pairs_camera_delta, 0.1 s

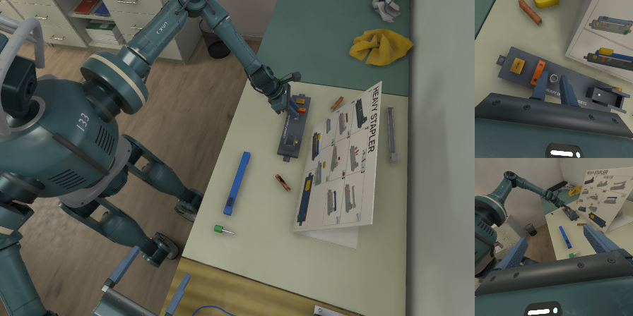R -158 220 527, 42 -71 56, 90 41 -16, 110. L 217 -176 970, 66 41 63, -13 88 -45, 24. Base. Camera 851, -11 -47 -88

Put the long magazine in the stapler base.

R: position x=+0 y=+0 z=+0 | L: position x=-25 y=-32 z=-13 rotation rx=+0.1 ry=+1.0 rz=+2.9 | base forward=+0 left=+0 turn_left=+0.0
